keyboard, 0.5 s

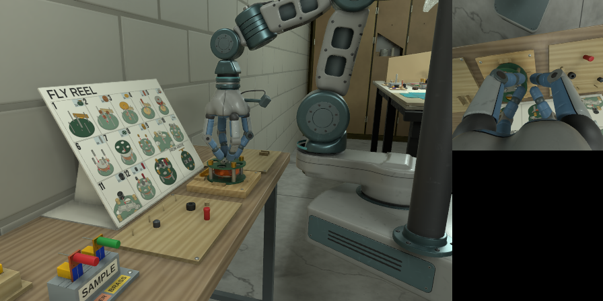R 4 215 821, 0 100 0, -95 -1 -31, 21, tips 0 -20 158, 20 0 157, 0 20 157, -19 0 157. Base. Camera 317, 0 25 97, 100 1 0

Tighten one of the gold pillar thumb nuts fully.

> d13 w17 q5
